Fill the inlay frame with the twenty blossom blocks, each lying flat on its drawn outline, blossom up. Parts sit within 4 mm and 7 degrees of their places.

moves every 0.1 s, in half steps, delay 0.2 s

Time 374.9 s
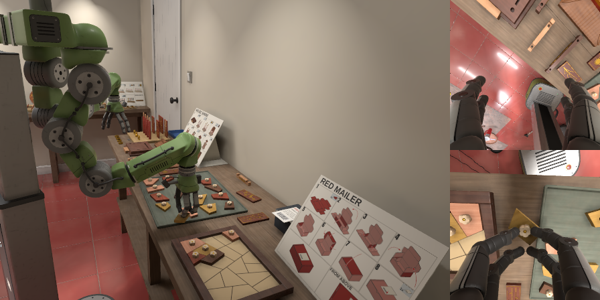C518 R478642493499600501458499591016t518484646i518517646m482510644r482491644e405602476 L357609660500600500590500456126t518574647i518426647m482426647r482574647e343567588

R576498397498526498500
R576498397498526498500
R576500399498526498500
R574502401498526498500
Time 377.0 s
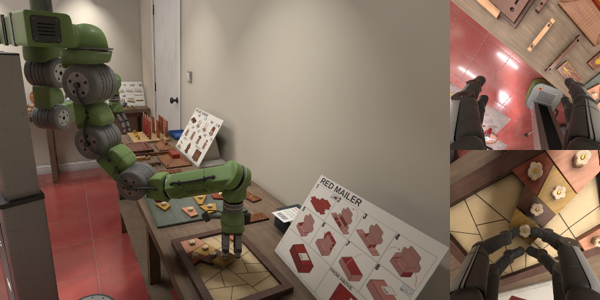C518 R511649450500600500496500600016t518484646i518517646m482510644r482491644e436599468 L357608660500600500590500456126t518574647i518426647m482426647r482574647e343567588

R496506500
hold
R498500500
hold
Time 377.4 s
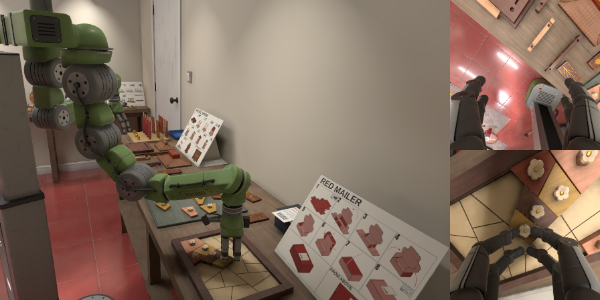C518 R510651451500600500496500600016t518484646i518517646m482510644r482491644e436600468 L357608660500600500590500456126t518574647i518426647m482426647r482574647e343567588

hold
hold
hold
R496500500
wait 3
Rt500502499i500497499
Rt500499500i500499500
Ri500501500m500501500r500499500
Rt500498500i500502500m500502500r500498500
Rt500498500i500503500m500503500r500497500
Rt500497500i500503500m500504500r500496500
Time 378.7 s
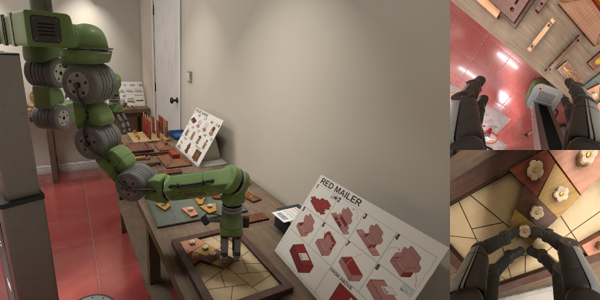C518 R510651451500600500496500600020t518482646i518518646m482511644r482490644e436600468 L357608660500600500590500456126t518574647i518426647m482426647r482574647e343567588

Rt500497500i500503500m500506501r500493501
Rm500507502r500492502
Rm500507502r500492502
Rt500499500
Rm500503501
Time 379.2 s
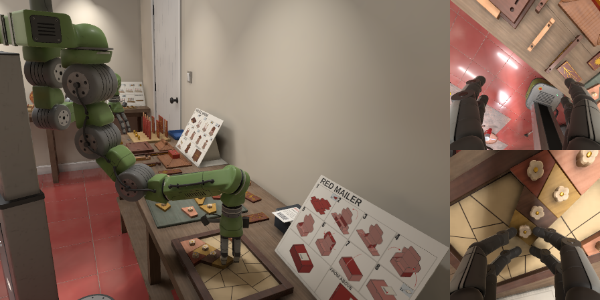C518 R510651451500600500496500600026t518479646i518521646m482517645r482483645e436600468 L357608660500600500590500456126t518574647i518426647m482426647r482574647e343567588

hold
R498498500m500502500r500499500
Rm500501500
hold
R500486500
R500464500
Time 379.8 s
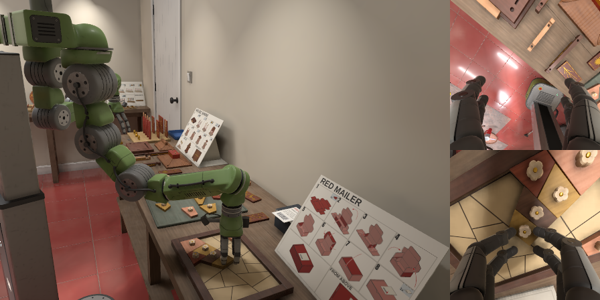C518 R510651451500600500496500600027t518478646i518521646m482522646r482479646e436600468 L357608660500600500590500456126t518574647i518426647m482426647r482574647e343567588

R492454512500494500500t500498500i500502500m500502500r500498500
R481462535500480500500
R466478565500464502500
R453490594500448502500
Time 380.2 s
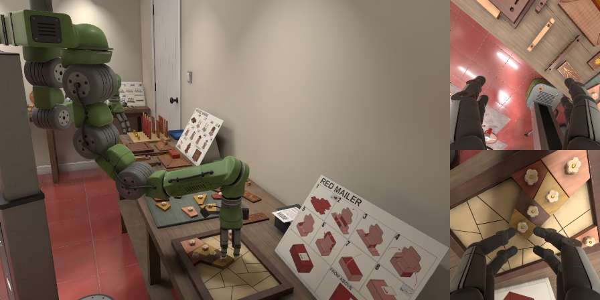C518 R508644454501600500489500599029t518477646i518523646m482523646r482478646e434599470 L358608660500600500590500456126t518574647i518426647m482426647r482574647e343567588

R444496612500438502500
R442500618502436500500
R442500616502436500500
R442500616502434502500
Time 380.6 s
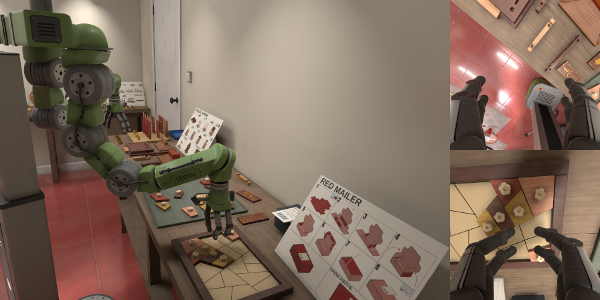C518 R497642477501600499449501586031t518476646i518523646m482523646r482477646e422600476 L357609660500600500590500456126t518574647i518426647m482426647r482574647e343567588

R444502616502434502500
R444502616502434502500
R444500618502434502500
R444500618502436502500
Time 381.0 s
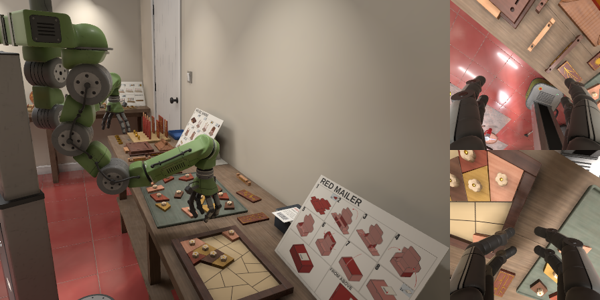C518 R484642503500600499414501551031t518476646i518523646m482523646r482477646e414600479 L357608660500600500590500456126t518574647i518426647m482426647r482574647e343567588

R442500616502436500500
R442500616504436500500
R444500618504434502500
R444500618502434502500
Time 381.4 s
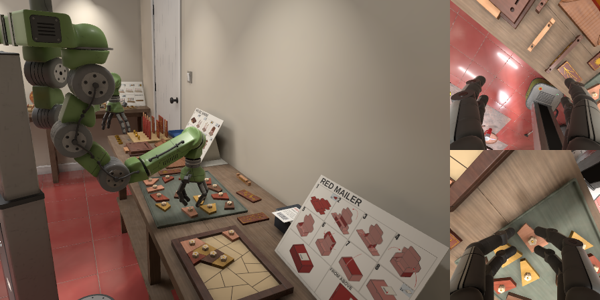C518 R470642531501600499400501499031t518476646i518523646m482523646r482477646e413600483 L357609660500600500590500456126t518574647i518426647m482426647r482574647e343567588

R444500618502434502500
R444502616502436502500
R446506610504440500500
R452512596504446500500
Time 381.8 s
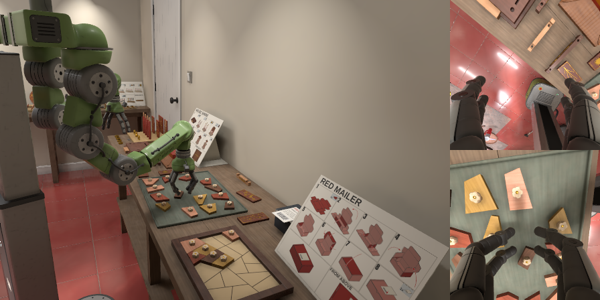C518 R460643554500600498409499458031t518476646i518523646m482523646r482477646e416598493 L357609660500600500590500456126t518574647i518426647m482426647r482574647e343567588

R463516573504458500500
R476518547502472502500
R487516526502486502500
hold
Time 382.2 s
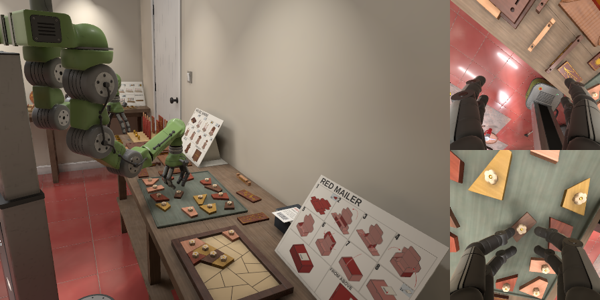C518 R451646570500600499428499431031t518476646i518523646m482523646r482477646e417597503 L357609661500600500590500456126t518574647i518426647m482426647r482574647e343567588

hold
R500498498502500500500
R500498498
R502506496
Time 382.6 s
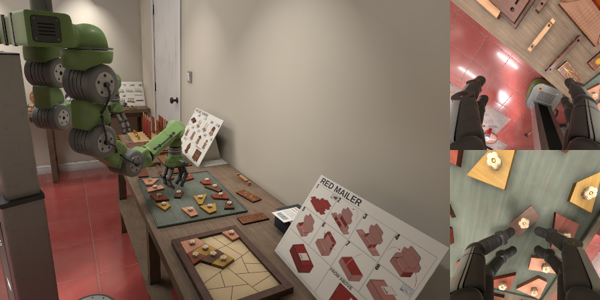C518 R451647572500600500429499430031t518476646i518523646m482523646r482477646e417597503 L357609660500600500590500456126t518574647i518426647m482426647r482574647e343567588

R506516494
R506520494
R504520494
R502516496t500505500i500495500m500495500r500504500
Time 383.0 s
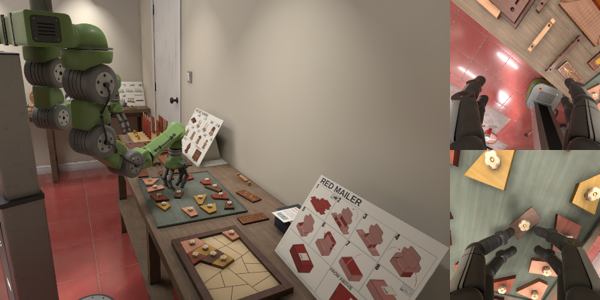C518 R452650571500600500429499430031t518476646i518523646m482523646r482477646e418598503 L357609660500600500590500456126t518574647i518426647m482426647r482574647e343567588

R502508498t500511500i500490500m500490500r500510500
R500504498t500503499i500496499m500496499r500504499
Rt500501500i500499500m500499500r500500501
Rt500499500m500497500r500503500
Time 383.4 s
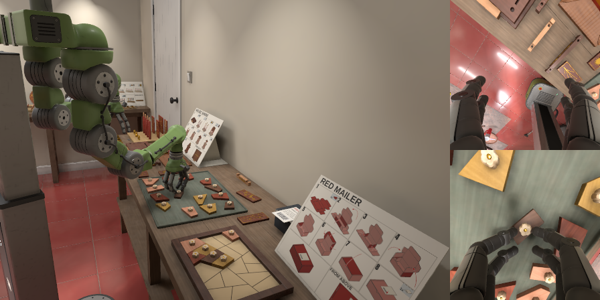C518 R452653571500600500429500430018t518483646i518517646m482517646r482483646e418598502 L357609660500600500590500456126t518574647i518426647m482426647r482574647e343567588

Rt500499501r500503501
Rr500505500
Rt500502499i500497499m500498499r500502499
Rt500506498i500492498m500494498r500506497
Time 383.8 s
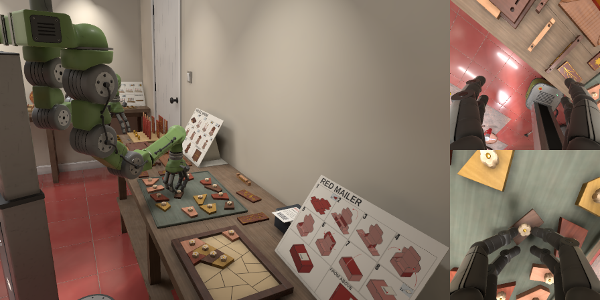C518 R452653571500600500429500430021t518481647i518519646m482515646r482485647e417599502 L357609660500600500590500456126t518574647i518426647m482426647r482574647e343567588

hold
hold
Rr500502500
hold
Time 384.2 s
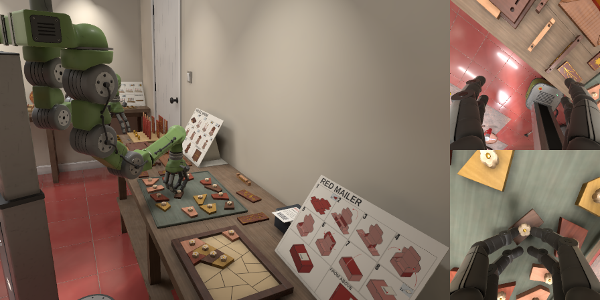C518 R452653571500600500429500430016t518484646i518516646m482509645r482491644e417599502 L357609660500600500590500456126t518574647i518426647m482426647r482574647e343567588

R502498496i500494498
Rt500505499
R500498496
hold
hold
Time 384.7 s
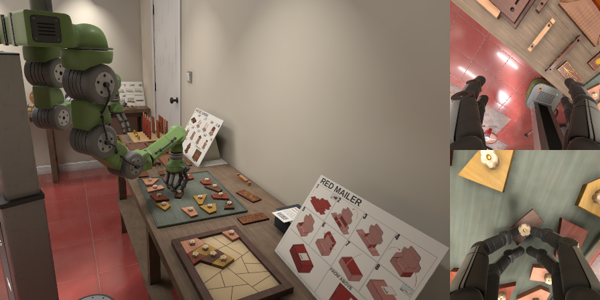C518 R452653571500600500429500430016t518484646i518516646m482509644r482491644e418599502 L357609660500600500590500456126t518574647i518426647m482426647r482574647e343567588

R500476498
R502454494
R513450474500494498500
R526460449500488500500
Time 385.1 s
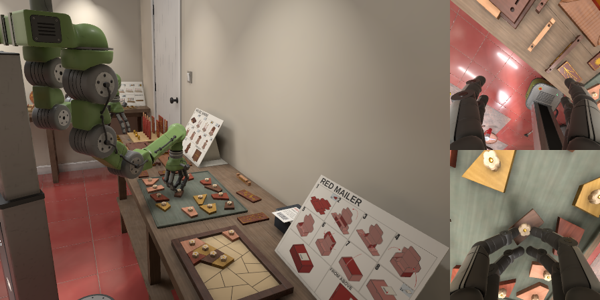C518 R453647570500600500430500429016t518484646i518516646m482509644r482491644e418597502 L357609660500600500590500456126t518574647i518426647m482426647r482574647e343567588

R541474419500480500500
R552488396500474500500
R556498388498472500500
R558500388498472500500
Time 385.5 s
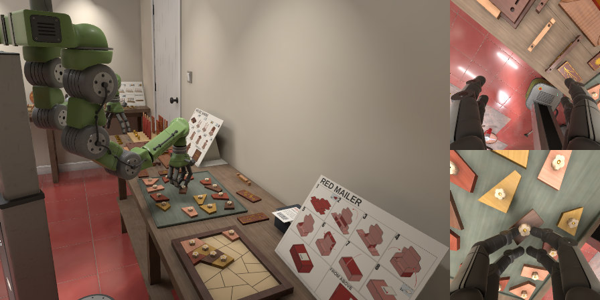C518 R462642552500600501442501419016t518484646i518516646m482509644r482491644e416596493 L357609660500600499590500456126t518574647i518426647m482426647r482574647e343567588

R558500388498472500500
R558502388498472500500
R558502386498472500500
R558500386498472498500
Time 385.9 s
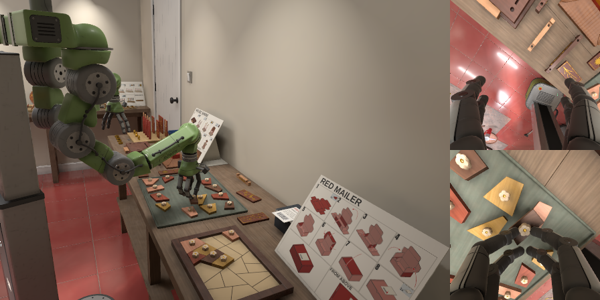C518 R475642528499600501460501408016t518484646i518516646m482509644r482491644e414595484 L357609660500600499590500456126t518574647i518426647m482426647r482574647e343567588

R558500386498472498500
R558502386498472500500
R558502386498472500500
R556502390498472498500
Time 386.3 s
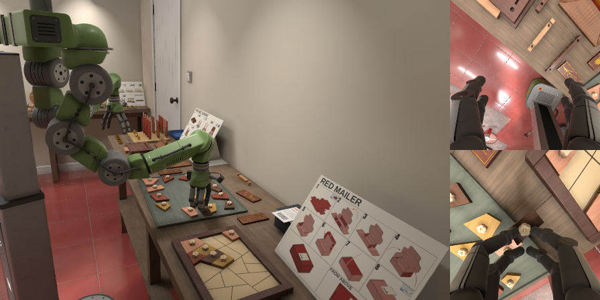C518 R488642504499600501480501402016t518484646i518516646m482509644r482491644e415593480 L357608660500600500590500456126t518574647i518426647m482426647r482574647e343567588

R552506400498474498500
R543510414498478498500
R530510439498484498500
R517510463
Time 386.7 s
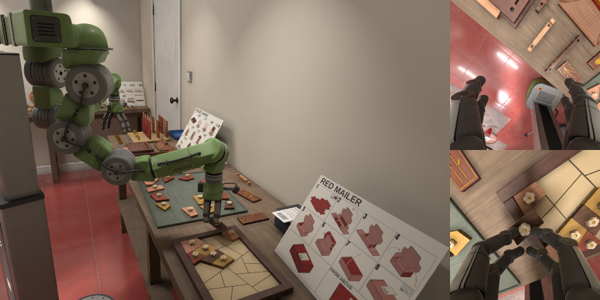C518 R498644485500600501497501400016t518484646i518516646m482509644r482491644e422591478 L357608660500600500590500456126t518574647i518426647m482426647r482574647e343567588

R507506482498496500500
hold
R500498498498500498500
hold
